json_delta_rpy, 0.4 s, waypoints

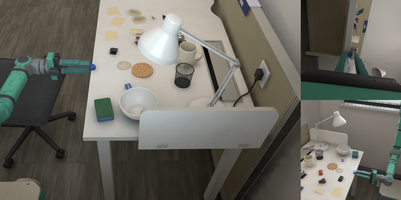R 385 461 7, 100 0 0, 0 0 100, 30. Camera 569 -533 895, 8 66 -74, 100 -5 6

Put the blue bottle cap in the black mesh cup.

{"arm": {"position": {"x": 3.8, "y": 0.4, "z": 0.1}, "rotation": {"roll": 0.0, "pitch": 0.3, "yaw": 0.1}}}
